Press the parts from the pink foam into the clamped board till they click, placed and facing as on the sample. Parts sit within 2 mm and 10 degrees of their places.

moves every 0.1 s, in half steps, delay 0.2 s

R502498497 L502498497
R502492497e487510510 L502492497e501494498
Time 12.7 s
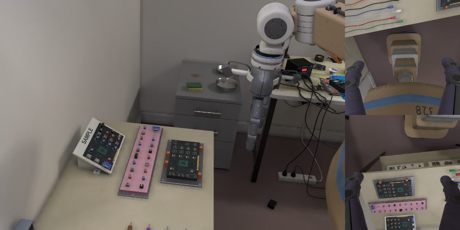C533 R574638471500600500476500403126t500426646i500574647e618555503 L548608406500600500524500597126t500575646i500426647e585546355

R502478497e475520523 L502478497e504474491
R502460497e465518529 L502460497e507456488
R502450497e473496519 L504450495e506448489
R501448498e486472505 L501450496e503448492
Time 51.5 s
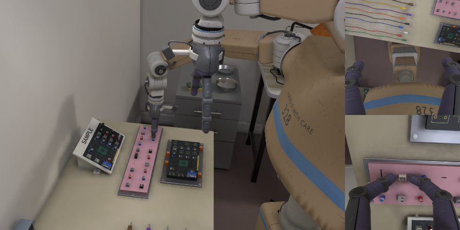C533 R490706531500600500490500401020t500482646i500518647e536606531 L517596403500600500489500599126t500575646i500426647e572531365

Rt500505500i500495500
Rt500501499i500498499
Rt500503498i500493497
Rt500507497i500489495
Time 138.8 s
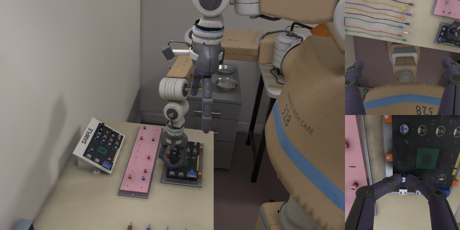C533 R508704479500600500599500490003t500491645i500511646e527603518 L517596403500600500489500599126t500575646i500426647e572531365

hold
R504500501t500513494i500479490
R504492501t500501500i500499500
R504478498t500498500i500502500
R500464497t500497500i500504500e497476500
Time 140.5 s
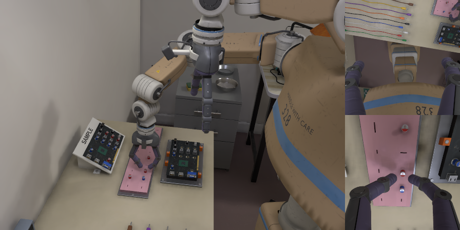C533 R484701474500600500599500490018t500483646i500517646e520602503 L517596403500600500489500599126t500575646i500426647e572531365

R504516498
R503518500
R503512500t500504500i500496500
hold
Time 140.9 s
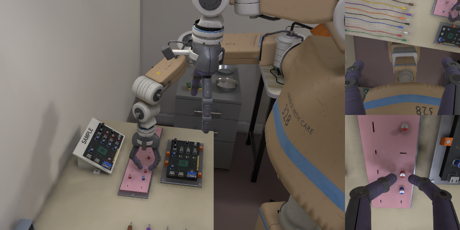C533 R485703474500600500599500490018t500483646i500517646e520603502 L517596403500600500489500599126t500575646i500426647e572531365

Rt500504500i500496500
Rt500504500i500496500
Rt500504500i500496500
Rt500504500i500496500
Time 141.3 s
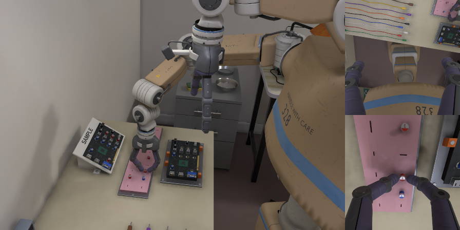C533 R484705474500600500599500490011t500486646i500514646e520604502 L517596403500600500489500599126t500575646i500426647e572531365

Rt500501499i500497498
Rt500504498i500492496
R501494498i500491496
R501478498t500506498
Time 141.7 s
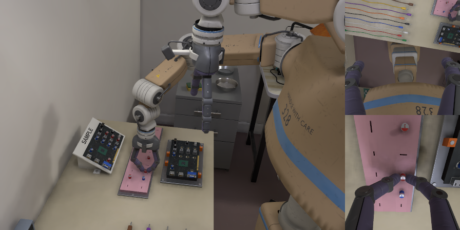C533 R484705474500600500599500490007t500488646i500512646e520604502 L517596403500600500489500599126t500575646i500426647e572531365

R507460498
R530458500i500493498
R560468503
R595482504
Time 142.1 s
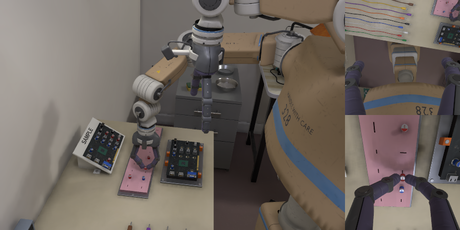C533 R485700474500600500599500490006t500489646i500511646e520602503 L517596403500600500489500599126t500575646i500426647e572531365

R621494506e524494558
R635498504
R635498504
R610498503
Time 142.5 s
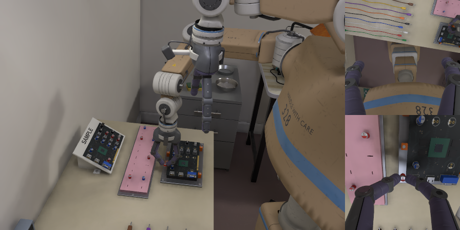C533 R505698476499600500599501490006t500489646i500512646e524599515 L517596403500600500489500599126t500575646i500426647e572531365

R580500503
R544508501
R518516499
R504516498
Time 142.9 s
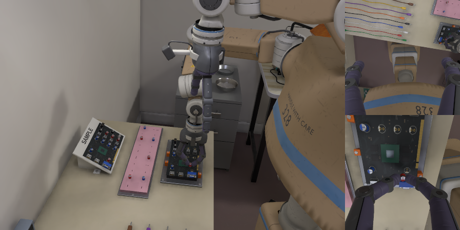C533 R525698477499600500599501490006t500489646i500512646e528601522 L517596403500600500489500599126t500575646i500426647e572531365

R502508497
R504504498
R503502500
hold
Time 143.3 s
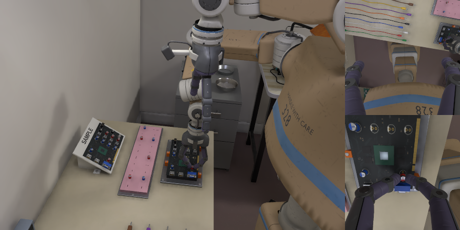C533 R526701477500600500599500490006t500489646i500512646e529603522 L517596403500600500489500599126t500575646i500426647e572531366

R501498498
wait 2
Rt500507497i500489495
R504498498i500488495
R504502498t500508497i500487495
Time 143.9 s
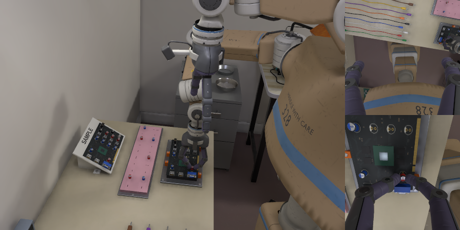C533 R526702477500600500599500490006t500489646i500512646e529604522 L517596403500600500489500599126t500575646i500426647e572531366

R502506497
hold
hold
hold
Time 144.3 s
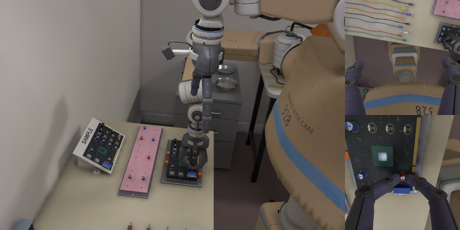C533 R526703477500600500599500490005t500489646i500511646e529604521 L517596403500600500489500599126t500575646i500426647e572531366

R501500498t500515493i500479490
R501504498t500523487i500467480
R503508500t500525485i500464476
R503510500t500525485i500463476
R503510500t500524486
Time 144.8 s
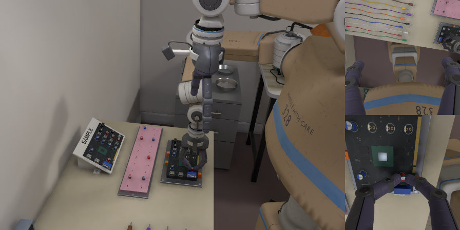C533 R526703477500600500599500490003t500491645i500511646e529605521 L517596403500600500489500599126t500575646i500426647e572531366

hold
Ri500464477
hold
Rt500518490i500471484
R504500498t500506497i500489496
